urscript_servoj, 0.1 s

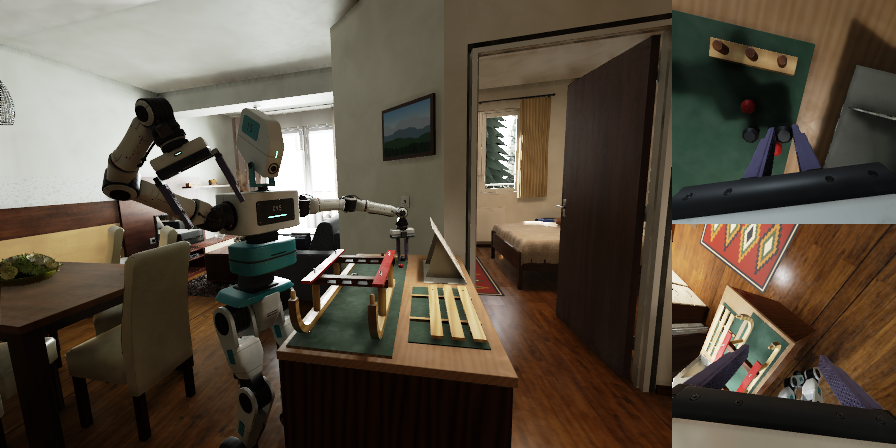R joints -6 115 33 79 -49 101 -129, 408 -435 445, 26 32 -91, -60 -69 -42, 128. L joints 81 79 -96 46 -80 77 -82, 362 723 55, 0 0 -100, 74 67 1, 30. Torso joints 386. Base. Camera 1106 -858 504, -60 79 -14, 80 60 -5
servoj([-0.0991, 2.0072, 0.5814, 1.3828, -0.8617, 1.7638, -2.2534]) # right
rq_move(0) # right
servoj([1.4065, 1.3742, -1.6824, 0.8002, -1.4037, 1.3480, -1.4256]) # left
rq_move(196) # left
set_torso([0.386])
set_base([0.000, 0.000, 0.0000])

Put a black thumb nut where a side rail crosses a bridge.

servoj([1.4865, 1.4431, -1.6518, 1.0419, -1.4947, 1.4257, -1.1225]) # left
rq_move(255) # left
set_base([0.000, 0.000, 0.0004])
